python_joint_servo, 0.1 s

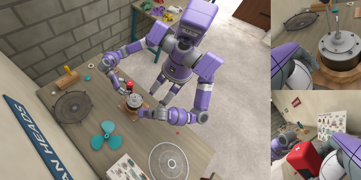R joints 56 41 -23 98 111 -79 15, 432 -96 304, -56 67 -49, 77 64 1, 36, tips 14 19 124, 20 70 125, 4 71 125, -13 72 122. L joints 53 34 -38 108 66 -79 0, 427 61 134, -26 -11 -96, -61 79 8, 46, tips 15 -16 124, 24 -77 126, 6 -77 126, -10 -40 66. Torso joints 484. Base. Camera 760 199 1040, -41 -30 -86, -69 72 8
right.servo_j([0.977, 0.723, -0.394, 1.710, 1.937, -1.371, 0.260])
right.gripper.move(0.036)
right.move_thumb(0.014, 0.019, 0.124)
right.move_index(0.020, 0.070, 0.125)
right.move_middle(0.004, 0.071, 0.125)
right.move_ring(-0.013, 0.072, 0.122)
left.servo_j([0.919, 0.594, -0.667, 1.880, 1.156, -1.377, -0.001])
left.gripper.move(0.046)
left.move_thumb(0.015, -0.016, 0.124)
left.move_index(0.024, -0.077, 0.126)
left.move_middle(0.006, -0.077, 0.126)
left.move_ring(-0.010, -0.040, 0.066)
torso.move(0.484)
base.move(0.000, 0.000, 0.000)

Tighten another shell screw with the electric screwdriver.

right.servo_j([0.966, 0.718, -0.393, 1.697, 1.924, -1.354, 0.250])
right.gripper.move(0.021)
right.move_thumb(0.017, 0.052, 0.114)
right.move_index(0.020, 0.052, 0.119)
right.move_middle(0.005, 0.062, 0.122)
right.move_ring(-0.012, 0.068, 0.121)
left.servo_j([0.918, 0.594, -0.667, 1.879, 1.156, -1.376, -0.002])
left.move_ring(-0.010, -0.040, 0.065)
